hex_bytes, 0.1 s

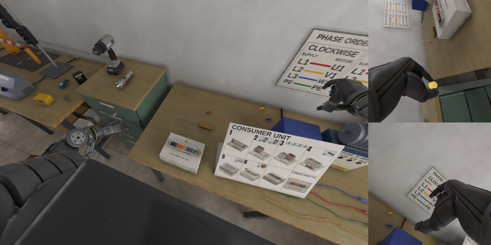R 452 314 319, 17 89 43, 33 -46 82, 42, tips 13 2 104, 13 77 105, 5 37 63, -8 34 56, -18 33 50. L -313 558 357, -13 74 66, -97 6 -25, 7, tips 13 -26 104, 14 -53 105, 6 -38 53, -9 -36 47, -18 -35 43. Base. Head 22 55. Camera 1506, 0 82 57, 100 0 0

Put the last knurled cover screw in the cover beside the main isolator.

8008008008008008007BC80080080080080080080080080080080080080080080083678C7F57F08E174EFFF800800800800800800800800800800800800800800800800800800800800
